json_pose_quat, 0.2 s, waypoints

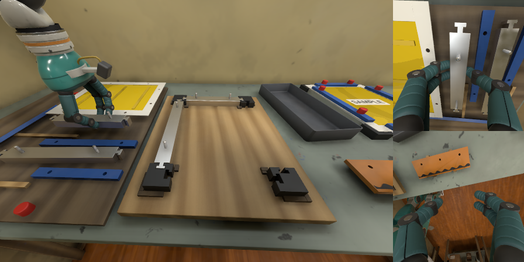R 333 -431 200, 0 0 -100, 1 -100 0, 59, tips 0 -39 146, 12 38 147, -12 38 147. L 403 310 54, 4 1 -100, -99 -15 -4, 24, tips 0 20 144, 12 -21 145, -12 -20 145. Base. Head 12 41. Camera 191 17 247, 74 15 -66, 20 -98 0
{"right": {"position": [0.333, -0.431, 0.200], "rotation": [0.001, -1.000, -0.003, 0.002], "gripper": 0.059, "thumb": [0.000, -0.039, 0.146], "index": [0.012, 0.038, 0.147], "middle": [-0.012, 0.038, 0.147]}, "left": {"position": [0.403, 0.310, 0.054], "rotation": [0.017, -0.759, 0.651, -0.013], "gripper": 0.024, "thumb": [0.000, 0.020, 0.144], "index": [0.012, -0.021, 0.145], "middle": [-0.012, -0.020, 0.145]}, "base": [0.000, 0.000, 0.000], "head": [0.201, 0.722]}

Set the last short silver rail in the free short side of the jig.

{"right": {"position": [0.333, -0.432, 0.200], "gripper": 0.060, "thumb": [0.000, -0.040, 0.146]}, "left": {"position": [0.394, 0.271, 0.084], "rotation": [0.017, -0.758, 0.651, -0.012], "gripper": 0.009, "thumb": [0.000, -0.005, 0.132], "index": [0.012, 0.001, 0.137], "middle": [-0.012, 0.000, 0.137]}, "head": [0.201, 0.721]}
